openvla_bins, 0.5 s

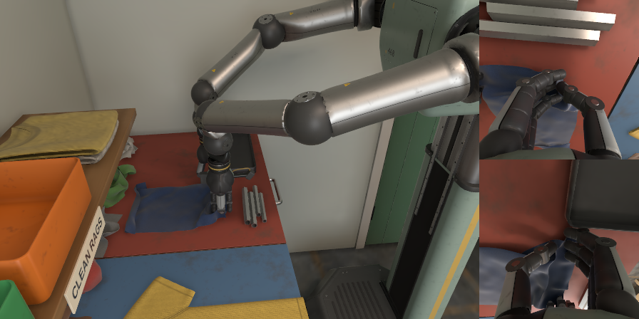R -81 68 1179, 9 83 56, 96 -21 16, 10, tips 0 -13 141, 23 16 145, 0 16 145, -23 15 145. L -53 144 1036, 1 83 56, 5 56 -83, 0, tips 0 4 143, 23 1 143, 0 -12 147, -23 0 143. Base. Camera 1511, -3 -84 -54

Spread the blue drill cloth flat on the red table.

128 130 129 128 128 128 25 128 122 132 128 128 129 128 129 130 128 129 129 128 128 128 128 128 128 0 128 128 128 128 128 128 128 128 128 128 128 128 128 128 128
